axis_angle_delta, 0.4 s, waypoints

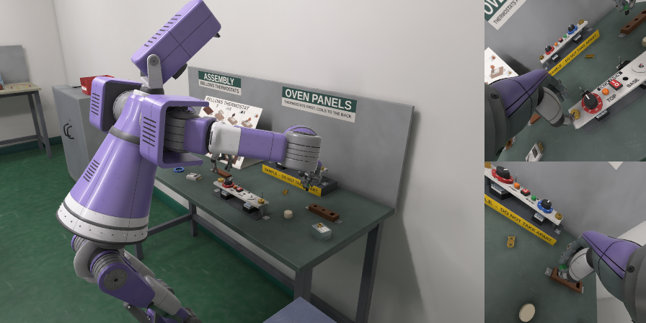R 561 -215 913, 1 0 -100, 100 -3 1, 10, tips 14 35 124, 24 59 125, 6 62 124, -10 41 60. L 407 105 910, 0 1 -100, -99 10 0, 35, tips 15 -22 124, 24 -72 125, 6 -72 125, -10 -40 66. Base. Camera -409 -996 1493, 60 71 -37, 77 -64 0

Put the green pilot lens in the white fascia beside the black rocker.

right position: -7.0 7.2 1.0; rotation: -0.04 -0.17 -0.98 6.0; gripper: 0.0; thumb: 0.2 0.8 -0.2; index: -0.1 -0.5 -0.2; middle: 0.1 -0.3 -0.1; ring: 0.0 0.1 -0.2
left position: 0.2 6.4 0.0; rotation: -0.02 0.01 -1.00 16.7; thumb: 0.0 -0.1 0.0; index: 0.0 0.2 0.0; middle: 0.0 0.1 0.0; ring: 0.0 0.0 0.0
base: 0.0 0.0 0.0
